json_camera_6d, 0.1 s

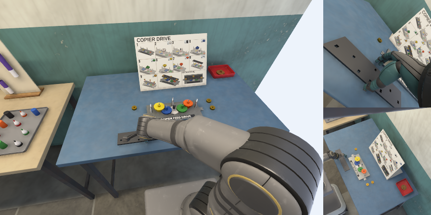R -73 115 648, 0 69 73, -16 -72 68, 69, tips 12 -2 104, 20 80 105, 5 80 105. Base. Head -9 47. Camera 573, 0 -69 -73
{"arm": {"position": [-0.073, 0.115, 0.648], "rotation": [-0.987, 0.114, -0.113, -0.161, -0.716, 0.679], "gripper": 0.069, "thumb": [0.012, -0.002, 0.104], "index": [0.020, 0.080, 0.105], "middle": [0.005, 0.080, 0.105]}, "base": [0.000, 0.000, 0.000], "head": [-0.161, 0.814]}

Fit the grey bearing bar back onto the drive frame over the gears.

{"arm": {"position": [-0.064, 0.114, 0.649], "rotation": [-0.987, 0.115, -0.111, -0.160, -0.716, 0.680], "gripper": 0.069, "thumb": [0.012, -0.001, 0.104], "index": [0.020, 0.080, 0.105], "middle": [0.005, 0.081, 0.105]}, "base": [0.000, 0.000, 0.000], "head": [-0.161, 0.814]}
